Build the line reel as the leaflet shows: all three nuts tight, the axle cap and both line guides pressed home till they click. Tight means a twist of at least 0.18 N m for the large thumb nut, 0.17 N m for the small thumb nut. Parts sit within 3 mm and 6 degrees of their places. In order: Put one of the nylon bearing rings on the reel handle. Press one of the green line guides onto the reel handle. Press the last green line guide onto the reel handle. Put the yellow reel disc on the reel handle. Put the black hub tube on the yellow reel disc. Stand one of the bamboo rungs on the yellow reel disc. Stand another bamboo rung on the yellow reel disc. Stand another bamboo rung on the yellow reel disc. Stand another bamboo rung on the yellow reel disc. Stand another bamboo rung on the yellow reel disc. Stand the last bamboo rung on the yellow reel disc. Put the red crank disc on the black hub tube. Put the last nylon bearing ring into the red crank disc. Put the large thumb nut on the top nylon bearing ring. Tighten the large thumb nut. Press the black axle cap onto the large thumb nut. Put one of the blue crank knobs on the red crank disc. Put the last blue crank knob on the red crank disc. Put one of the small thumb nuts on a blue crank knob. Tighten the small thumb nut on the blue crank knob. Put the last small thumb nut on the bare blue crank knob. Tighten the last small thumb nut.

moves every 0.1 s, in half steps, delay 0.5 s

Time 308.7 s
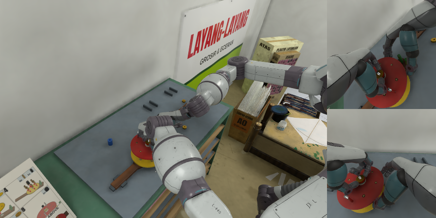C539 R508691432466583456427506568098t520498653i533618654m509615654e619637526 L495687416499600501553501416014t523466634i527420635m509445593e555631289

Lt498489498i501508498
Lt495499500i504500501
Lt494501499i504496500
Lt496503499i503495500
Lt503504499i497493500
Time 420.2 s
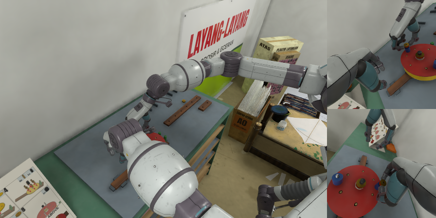C539 R482682427500600499416500446011t524536633i527578634m508556587e598622504 L467668382500600500564499424034t521469653i534415654m509414654e559619278

Rt499507500i500493499
Rt505508499i496492498
Rt506508498i495492497
Rt506505499i497495498
Rt506503499i497496498
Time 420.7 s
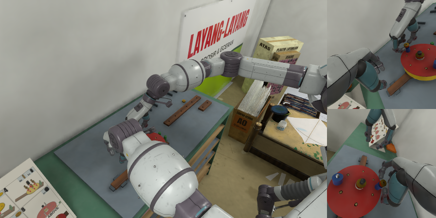C539 R482682427500600499416500446009t510537633i540577634m508556587e598622504 L467668382500600500564500424034t521469653i534415654m509414654e559619278

Rt507503498i496497498
Rt508502498i495498498
Rt509502498i494498498
Rt509503498i494497498
Rt509504498i494497498
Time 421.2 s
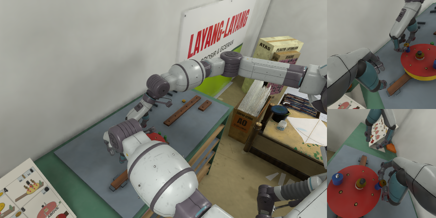C539 R482682427500600499416500446000t512543633i538571634m508556587e598622504 L467668382500600500564500424034t521469653i534415654m509414654e559619278

Rt508505498i495496498
hold
Rt503498499i499503500
Rt501497499i500506500
Rt500497499i502505500
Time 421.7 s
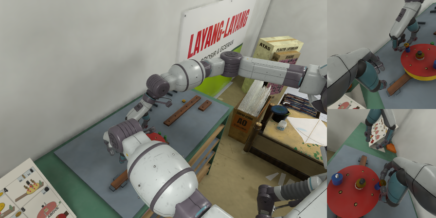C539 R482682427500600499416500446007t519538633i531574634m508556587e598622504 L467668382500600500564499424034t521469653i534415654m509414654e559619278

Rt495499500i506502500
Rt489501500i511498500
Rt486504501i513495500
Rt489505500i508494500
Rt496506500i502493499
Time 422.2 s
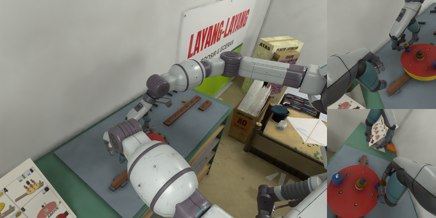C539 R482682427500600499416500446013t524535633i527579634m508556587e598622504 L467668382500600500564499424034t521469653i534415654m509414654e559619278

Rt503508499i497492498
Rt506509498i495492497
Rt506506499i496494498
Rt505504499i496496499
Rt506503498i496497498
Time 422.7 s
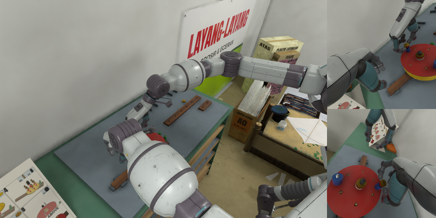C539 R482682427500600499416500446007t509538633i541575635m508556587e598622504 L467668382500600500564500424034t521469653i534415654m509414654e559619278

Rt507502498i495497498
Rt509503498i495498498
Rt509503498i494498498
Rt509504498i494497498
Rt509505497
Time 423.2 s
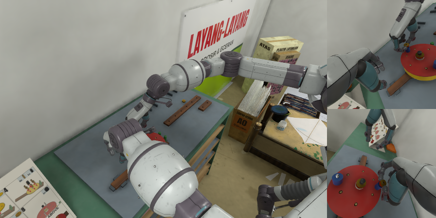C539 R482682427500600499416500446001t512542633i538571634m508556587e598622504 L467668382500600500564500424034t521469653i534415654m509414654e559619278

Ri497495497
Rt504499500i498502500
Rt502497500i499505500
Ri500505500
Rt497498499i504503500
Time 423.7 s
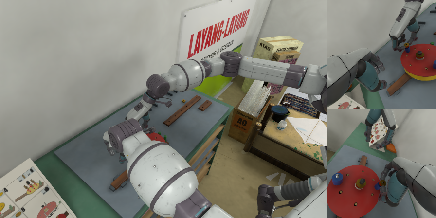C539 R482682427500600499416500446007t520538633i529575634m508556587e598622504 L467668382500600500564499424034t521469653i534415654m509414654e559619278

Rt491500500i509500500
Rt486502500i513496500
Rt487505500i511494500
Rt493506500i505494500
Rt500507499i499493499
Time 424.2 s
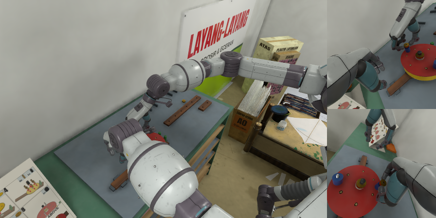C539 R482682427500600499416500446013t524535633i527580634m508556587e598622504 L467668382500600500564500424034t521469653i534415654m509414654e559619278

Rt505509499i495492498
Rt507506499i495493498
hold
Rt506503499i496496498
Rt507503498i496497497
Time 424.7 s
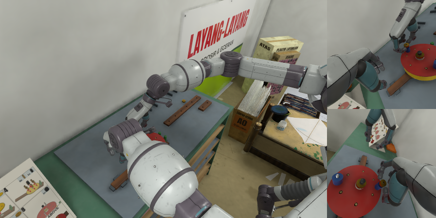C539 R482682427500600499416500446006t509539633i541574635m508556587e598622504 L467668382500600500564500424034t521469653i534415654m509414654e559619278

Rt508503498i495497497
Rt509503497i495497497
Rt509503498i494497498
Rt509504498i494496498
Rt508505498i496496498
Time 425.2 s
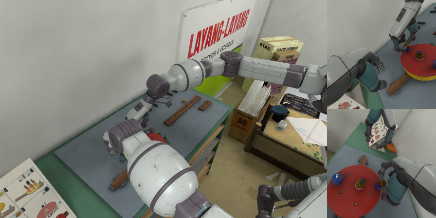C539 R482682427500600499416500446002t513542633i537571635m508556587e598622504 L467668382500600500564500424034t521469653i534415654m509414654e559619278

Rt504499500i497502500
Rt503498500i499504500
Rt502497499i500505499
Rt499498499i502504500
Rt493499500i507501500
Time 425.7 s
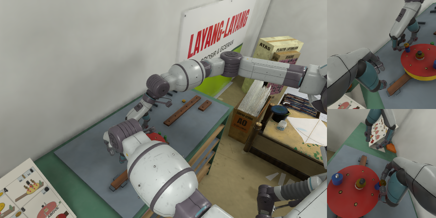C539 R482682427500600499416500446008t521537633i528575635m508556587e598622504 L467668382500600500564499424034t521469653i534415654m509414654e559619278

Rt487501500i511497500
Rt486504500i512494500
Rt490505500i507494500
Rt498507499i502493499
Rt504508499i497492498
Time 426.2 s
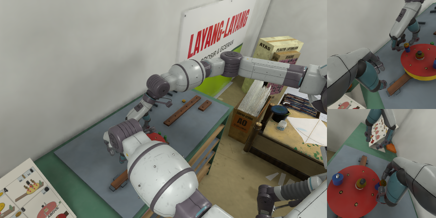C539 R482682427500600499416500446014t523534633i528581634m508556587e598622504 L467668382500600500564500424034t521469653i534415654m509414654e559619278

Rt506509498i495492497
Rt506505499i496495498
Rt506504499
Rt507503499i496497498
Rt508502499i495497498
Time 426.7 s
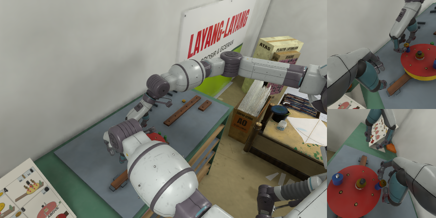C539 R482682427500600499416500446004t509540633i540573634m508556587e598622504 L467668382500600500564500424034t521469653i534415654m509414654e559619278

Rt509502498i494498498
Rt509503498i494497498
Rt509504497i494497497
Rt508505497i495496497
Rt507506498
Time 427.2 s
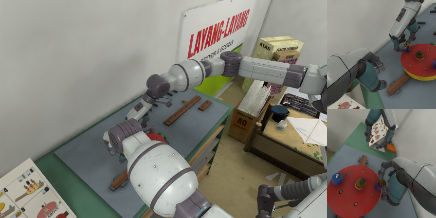C539 R482682427500600499416500446002t513541633i537572634m508556587e598622504 L467668382500600500564500424034t521469653i534415654m509414654e559619278

Rt503498500i498502500
Rt502497499i500505500
Rt500497499i501505500
Rt496499500i505503500
Rt490501500i510499500
